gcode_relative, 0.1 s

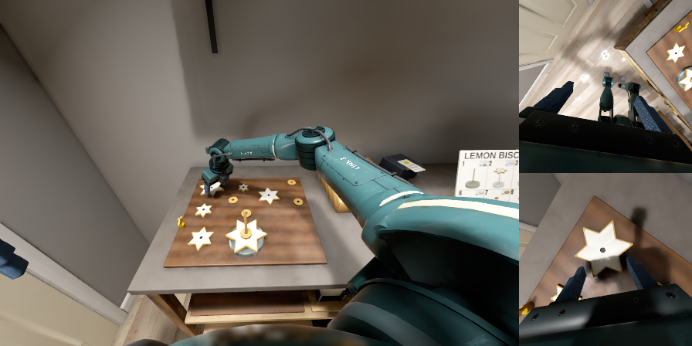R 656 -185 43, 33 11 -94, 29 -96 -1, 74. L 356 217 290, 0 0 -100, 0 -100 0, 110. Base. Head -32 36. Camera 103 -47 512, 68 -43 -59, -54 -84 0

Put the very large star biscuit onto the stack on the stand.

T1 G91 G1 X-0.3 Y-0.2 Z-3.8 A0.0 B0.0 C-0.2 S66.5
